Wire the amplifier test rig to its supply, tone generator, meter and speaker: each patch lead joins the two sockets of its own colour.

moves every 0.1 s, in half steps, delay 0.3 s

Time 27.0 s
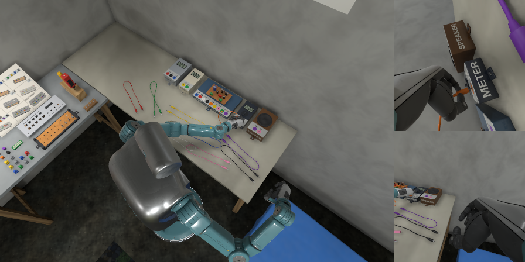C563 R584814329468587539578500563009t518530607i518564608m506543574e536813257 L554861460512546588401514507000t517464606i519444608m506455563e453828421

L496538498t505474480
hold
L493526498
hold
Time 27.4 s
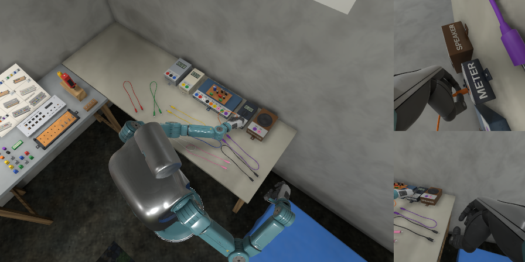C563 R584813329469587539578500563009t518530607i518564608m506543574e536813257 L554863459513545588401514507000t516463606i518443608m506455563e453828420

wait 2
L493516501
L493506501
L493500501500500503500
L494494500
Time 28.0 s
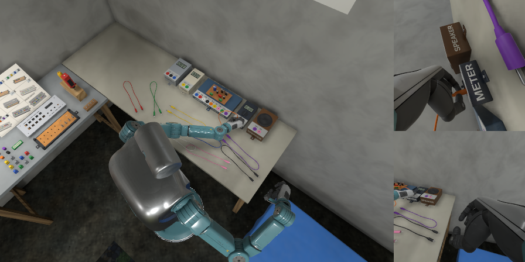C563 R584814329468587539578500563009t518530607i518564608m506543574e536814257 L554864459513545588401515507000t514463606i518443609m506455562e454828419

L494496500
L494500500
hold
hold
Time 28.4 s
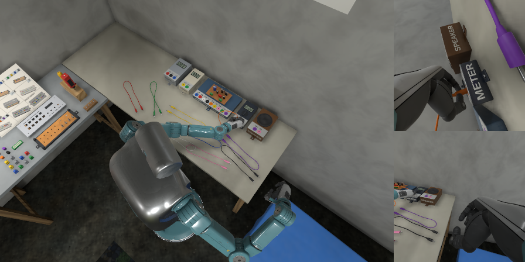C563 R585814330468587539578500563009t518530607i518564608m506543574e536814257 L554864459513546588401513507000t515463606i518443609m506455562e453828420

Lt505480486i505521485
Lt502493496i502508496
Lt500501500i500500501
Lt500501500i500499500
Lt500502500i500499499
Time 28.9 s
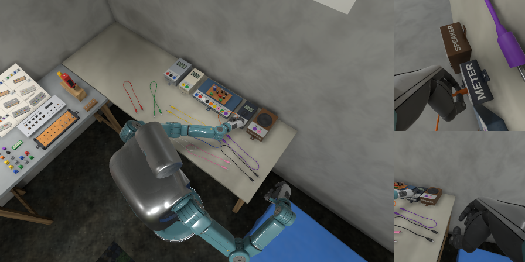C563 R585814329468587539578500563009t518530607i518564608m506543574e536813257 L554864459513546588401513507000t515463606i518443609m506455562e453828420

Lt500503500i500499499
Lt500506500i499496498m500501502
Lt501506501i499495498m500501506
Lt502504500i499496498m500502507
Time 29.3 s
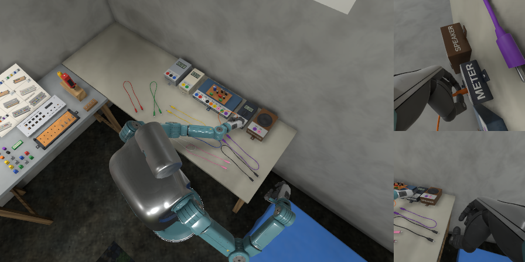C563 R585814329468587539578500563009t518530607i518564608m506543574e536813257 L554864459513546588401513507003t515465606i518439610m506455562e453828420

Lm500501507
L502498499i500501500m500500506
L500494497
L499488490
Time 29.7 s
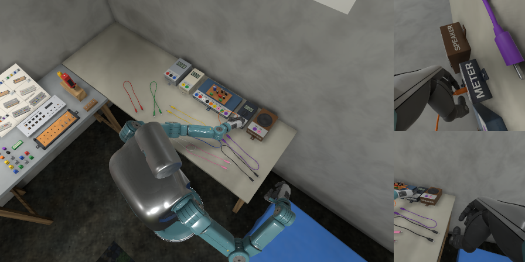C563 R585814329468587539578500563009t518530607i518564608m506543574e536814257 L553864459512546588401513507009t517470606i517435607m506457569e452829420

L496486480
L495484467
L496488459
L494492457
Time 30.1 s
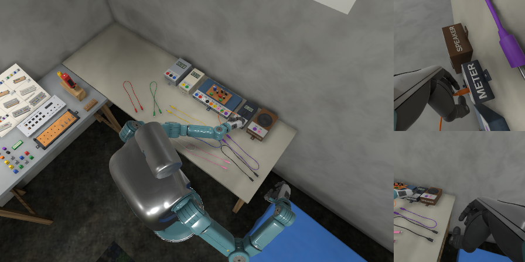C563 R585814329468587539578500563009t518530607i518564608m506543574e536814257 L553862457513546588401513507009t517470606i518436608m506457574e452829420

L496496471
hold
hold
hold
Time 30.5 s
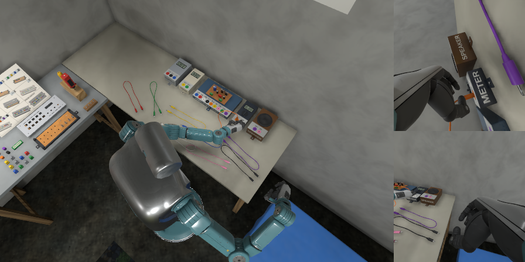C563 R585814329468587539578500563009t518530607i518564608m506543574e536814257 L552860449513546588401513507009t517470606i518436608m506457574e450831418

R490514525 L498468501497500500500
R477530552 L493434504493498498500
R468542576500502500500 L472416519480494496500e480492538
R464548587 L448418532467490492500e466494549
R461550592500502500500 L432428541457488490500
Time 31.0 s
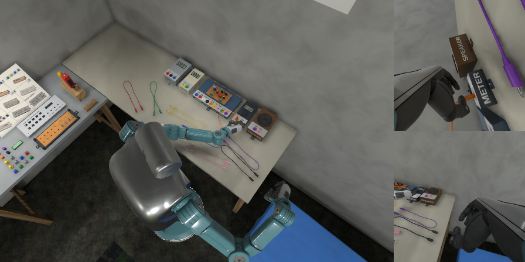C563 R583816333468587539578500563009t518530607i518564608m506543574e536815259 L552856449513547587401514507009t517470606i518436608m506457574e450831419

R460550594500504500500 L428440545451486490500
R461552592 L426446546448484489500
R461552592502504499500 L426450546447484488500
R461552592 L429454546447484488500
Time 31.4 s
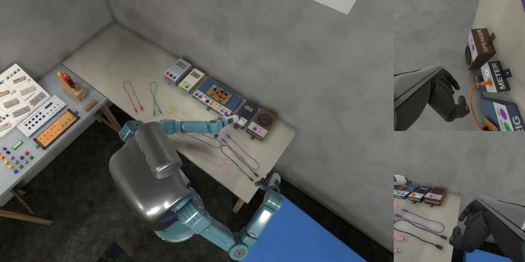C563 R576826351469587539579501562009t518530607i518564608m506543574e535822268 L541840455510567574402520496009t517470606i518436608m506457574e442830429

R460550594502504499500 L430456545447484488500
R461552592500504500500 L432456544445484489500
R461552592500504500500 L432458544445484489500
R461552592500504500500 L433458545444484488500
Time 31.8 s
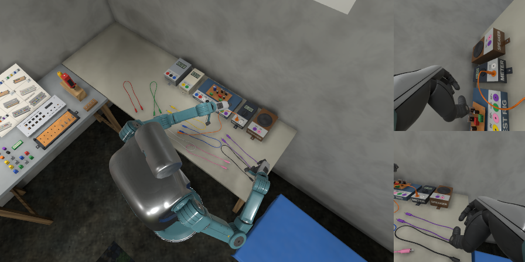C563 R568836371470587540580500560009t518530607i518564608m506543574e533830281 L526831464511589545405523477009t517470606i518436608m506457574e435829435

R458552592500504500500 L430458545446484486500
R460552591502504499500 L428456545447484488500
R461552592502504499500 L426456546448486489500
R461552592e473506569 L422458547451488490500
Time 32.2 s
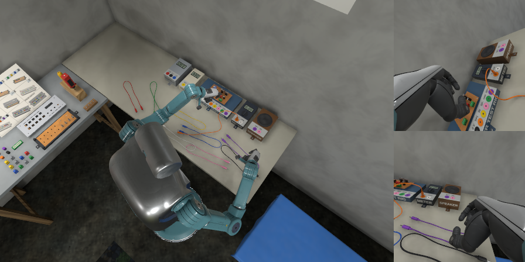C563 R560846388471587540581501558009t518530607i518564608m506543574e529834292 L513823471515598513410519460009t517470606i518436608m506457574e432827439

R460552591500502500500e494492561 L420464548455488491500e458472537
R462556584500504500500e511480549 L429486543464490492500e443478532
R465558573e505482549 L444508533473492494500e441490520
R471556555e487494540 L468512518485494498500e461498507
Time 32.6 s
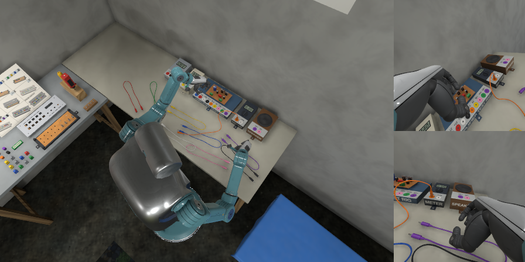C563 R551858410472587541583500556009t518530607i518564608m506543574e523837310 L496813480525593474417507445009t517470606i518436608m506457574e425821447

R475550535e478502530 L488506505494498500500
R488530516
hold
hold
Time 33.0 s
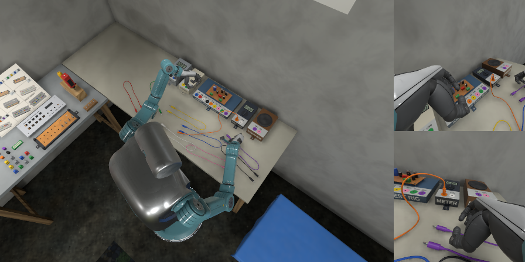C563 R545869423472587541584501555009t518530607i518564608m506543574e523834318 L486813485530587460420500440009t517470606i518436608m506457574e417819450

R500500500
R498502501
R491508511
R484516522
R483518523
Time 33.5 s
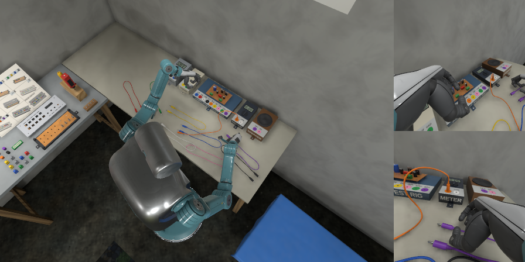C563 R543873425472587542584500555009t518530607i518564608m506543574e521835320 L486813485530587460420500440009t517470606i518436608m506457574e417819449

R488518516500500497500
R494516508
R500514503500502500500
R505512503500508500500
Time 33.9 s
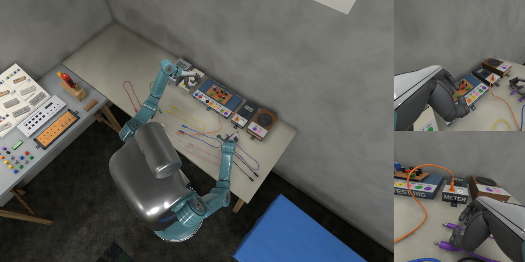C563 R540876429472587542584500555009t518530607i518564608m506543574e519834323 L486813485530587460420500440009t517470606i518436608m506457574e417819449

R509512508500516500500
R512512511500518500500e489498518
R511510509500518500500e495496515
R508508506e501494510
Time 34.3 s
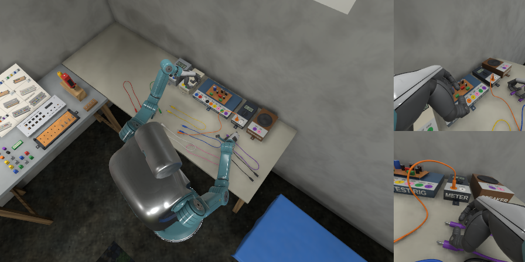C563 R540878430474587543585500553009t518530607i518564608m506543574e517835325 L486813485530587460420500440009t517470606i518436608m506457574e417819449

R503508503e505494503 L500498500
hold
hold
hold
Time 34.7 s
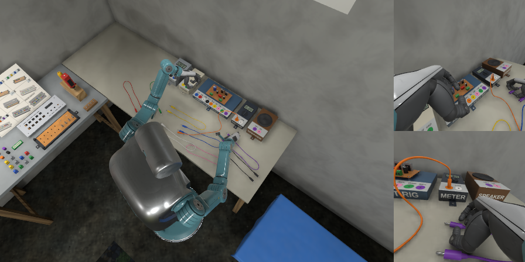C563 R543880432479587545590500543009t518530606i518564608m506543574e516833328 L486813485530587460420500440009t517470606i518436608m506457574e417819449

Rt500505500i500495500
hold
Ri501495500
Ri501495500
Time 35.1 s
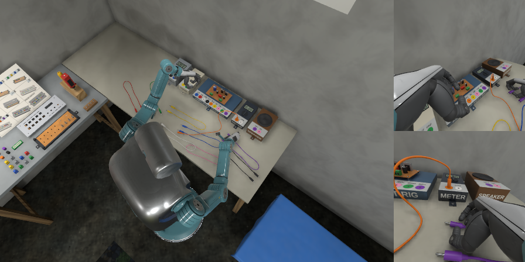C563 R543880432479587545590499543009t518530606i518564608m506543574e516833328 L486813485530587460420500440009t517470606i518436608m506457574e417819450

Ri500495500
Rt500498500i500499500
Rt500500499i500498498m500500498
Rt500501498m500500497
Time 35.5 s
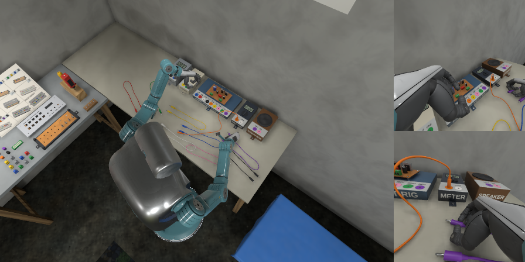C563 R543880432479587545590499543002t518534606i519559608m506543574e516833328 L486813485530587460420500440009t517470606i518436608m506457574e417819450

R499502498t500503499i501497499m500500497
R499498498m500500497
R500494500i500498500m500500497
R500488500t500501500m501500497
